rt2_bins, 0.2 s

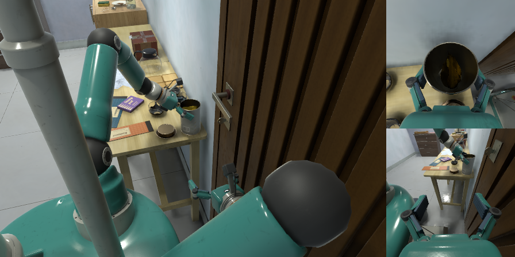R 348 103 189, -5 96 -26, 100 5 0, 96. L 464 543 98, 78 -19 -60, -24 -97 0, 86. Camera 125 -359 771, 28 73 -62, 93 -37 -1

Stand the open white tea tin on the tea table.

0 128 128 128 128 128 128 0 128 128 128 128 128 128 0
